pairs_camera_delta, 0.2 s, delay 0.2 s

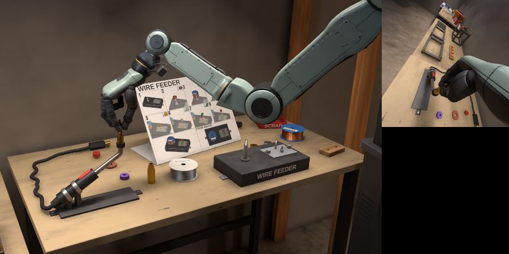R -206 -6 1262, -2 94 34, -97 7 -24, 0, tips 18 44 148, 31 61 150, 7 63 148, -13 50 69. Base. Camera 675, 2 -94 -35

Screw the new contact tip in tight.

position x=-2 y=+0 z=-1 rotation rx=-0.1 ry=+33.2 rz=+12.5 thumb thumb_x=+3 thumb_y=+11 thumb_z=-3 index index_x=-2 index_y=-5 index_z=-2 middle middle_x=+0 middle_y=-3 middle_z=-1 ring ring_x=+0 ring_y=+1 ring_z=-2
